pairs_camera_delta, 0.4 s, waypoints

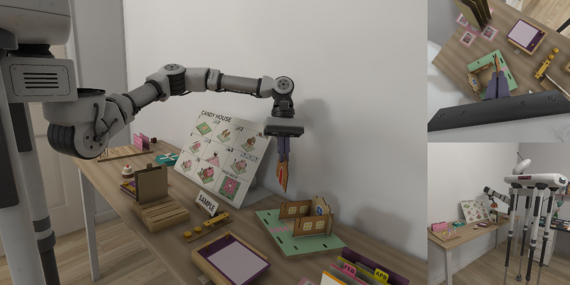R 207 46 750, -5 96 -27, -100 -5 0, 2. Base. Camera 1301, 4 -96 -29

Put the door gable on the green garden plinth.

position x=+33 y=+55 z=-15 rotation rx=+0.8 ry=-13.2 rz=-4.6 grip=-2 | base forward=+0 left=+0 turn_left=+0.0
